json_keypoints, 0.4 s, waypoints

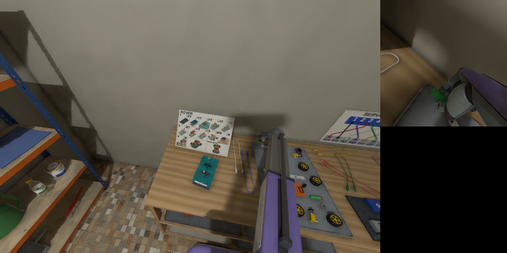R 889 -240 856, -1 0 -100, 100 0 -1, 12, tips 15 34 121, 23 62 122, 6 61 123, -8 29 64, -17 31 56. Base. Camera 47 184 1680, 75 13 -65, 17 -99 0
{"arm": {"points": [890.1, -240.5, 975.7, 873.3, -240.4, 855.8, 905.5, -240.3, 855.6], "thumb": [14.6, 34.4, 121.4], "index": [22.7, 61.8, 122.5], "middle": [5.9, 61.5, 122.7], "ring": [-7.7, 29.0, 64.1], "little": [-17.1, 30.9, 56.3]}, "base": [0.0, 0.0, 0.000]}

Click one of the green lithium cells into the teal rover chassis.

{"arm": {"points": [863.3, -207.1, 1013.7, 852.8, -204.4, 893.8, 872.3, -208.8, 893.7], "thumb": [17.1, 60.5, 109.4], "index": [20.9, 47.0, 117.7], "middle": [5.3, 46.7, 115.9], "ring": [-8.0, 29.2, 63.0], "little": [-16.5, 30.9, 57.4]}, "base": [-0.1, 0.0, 0.000]}
